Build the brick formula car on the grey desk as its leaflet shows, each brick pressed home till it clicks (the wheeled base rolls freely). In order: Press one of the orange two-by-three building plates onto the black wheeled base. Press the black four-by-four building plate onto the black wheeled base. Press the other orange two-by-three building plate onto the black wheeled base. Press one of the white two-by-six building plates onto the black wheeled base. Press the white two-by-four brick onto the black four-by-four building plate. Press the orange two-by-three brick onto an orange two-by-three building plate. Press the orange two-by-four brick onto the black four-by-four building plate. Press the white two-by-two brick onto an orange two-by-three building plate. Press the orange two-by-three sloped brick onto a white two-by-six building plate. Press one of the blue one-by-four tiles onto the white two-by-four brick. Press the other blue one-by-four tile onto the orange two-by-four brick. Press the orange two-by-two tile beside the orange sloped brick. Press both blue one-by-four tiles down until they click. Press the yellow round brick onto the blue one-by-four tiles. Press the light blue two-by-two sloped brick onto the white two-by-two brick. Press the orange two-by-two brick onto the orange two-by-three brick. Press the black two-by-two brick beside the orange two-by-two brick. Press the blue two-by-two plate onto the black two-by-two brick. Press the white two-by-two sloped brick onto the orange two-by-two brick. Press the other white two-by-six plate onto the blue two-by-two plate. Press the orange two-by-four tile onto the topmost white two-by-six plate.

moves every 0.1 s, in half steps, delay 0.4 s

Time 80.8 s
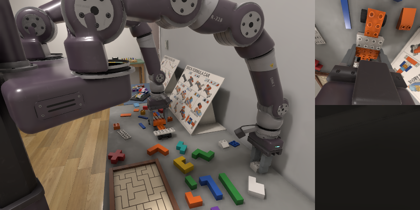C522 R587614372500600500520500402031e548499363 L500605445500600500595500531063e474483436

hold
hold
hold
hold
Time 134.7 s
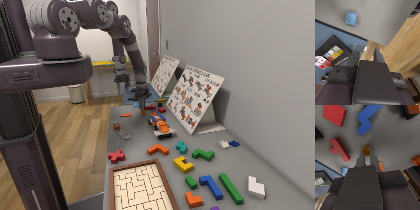C522 R476607498500600499477499403044e459495458 L440594537500600500409500459042e433467528

hold
hold
hold
R499498496 L499498496
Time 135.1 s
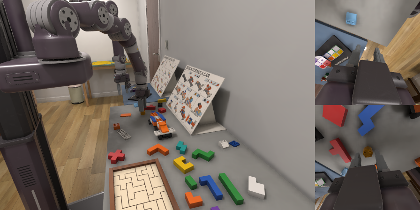C522 R476607498500600500477500403044e460496458 L440594537500600500409500459042e433468528

L501498494
R499496496
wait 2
R500504497
R500510497
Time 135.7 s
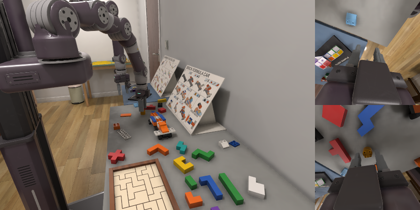C522 R476607498500600500477500403044e460495458 L441594537500600500409500459042e433468528

R500514497500502500500
R499514498
R499514498
R498512497
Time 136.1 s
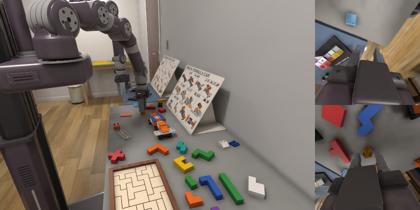C522 R477609498500600500477500403044e460496458 L441594537500600500409500459042e433468528

R499508496
hold
hold
R499498498502500499460
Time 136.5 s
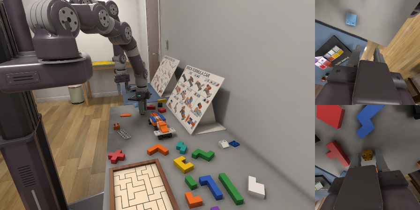C522 R477612498499600500476500403044e460500458 L441594537500600500409500459042e433468528

R499498498502500499460
R499498498500500500469
hold
hold
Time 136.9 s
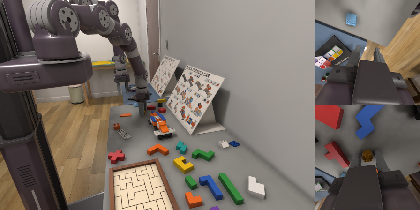C522 R477613498500600500476500403031e460501458 L441594537500600500409500459042e433468528

hold
R500478497
R501458494 L502498496
R509444476500510500500 L514502492
R520440450500522500500 L530510487
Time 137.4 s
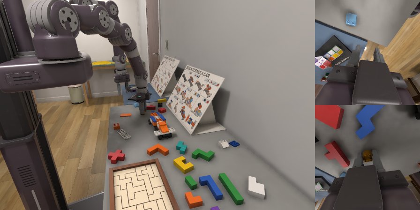C522 R477613498500600500476500403030e460501458 L441594537500600500409500459042e433468528

R532448426498538501500 L551520481
R541464411497552500500 L569528475
R541476406497556500500 L573532474
R542480403497558500500 L569536478
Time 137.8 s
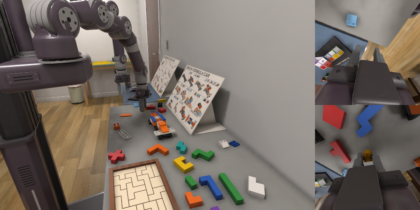C522 R478604495500600501471501404030e462487457 L443595536500600499409500459042e436469527

R543480405499558498500 L545536483
R540480404499558498500 L520530490502500499503
R539484405498558501500 L506516495
R539490413498554501500 L500506497
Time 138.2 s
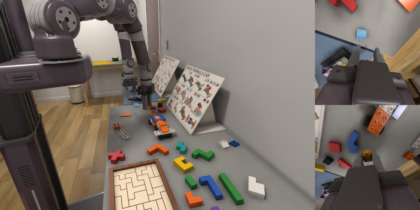C522 R487596476500600501437500422030e471475448 L458602531499600500409499459042e446478520

R528506438499538498500
R515518464499520498500
R505514484
R501506494
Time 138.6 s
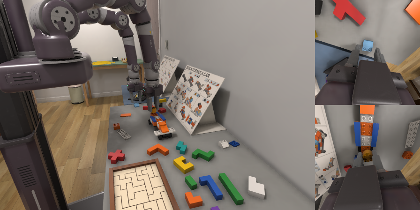C522 R496593456500600501410500456030e481470437 L462608530499600500409500459045e448483519

R499502498
hold
L499498498
hold
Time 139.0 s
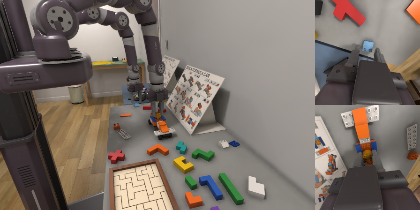C522 R500595449500600500405500469030e483472435 L462608530500600500409500459045e448483519

hold
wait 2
L497498500
hold
hold
